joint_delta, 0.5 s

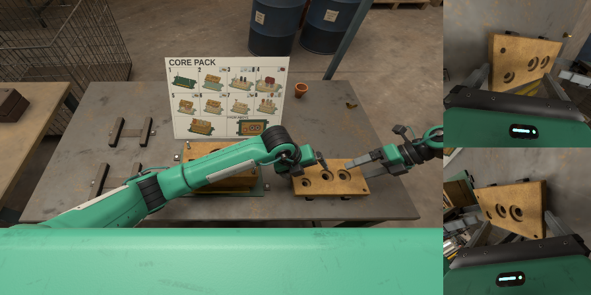R joints 83 87 -115 103 -53 55 -8, 414 -441 82, 0 62 -78, 0 -78 -62, 110. L joints 37 -4 -68 93 -137 71 77, 413 -272 80, 0 -62 -79, 1 -79 62, 110. Torso joints 744. Base. Head 0 57. Camera 124 -3 671, 54 0 -84, 0 -100 0

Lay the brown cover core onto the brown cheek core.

R496492499513512488503500 L497486499484497476495500 B500500500 E500500
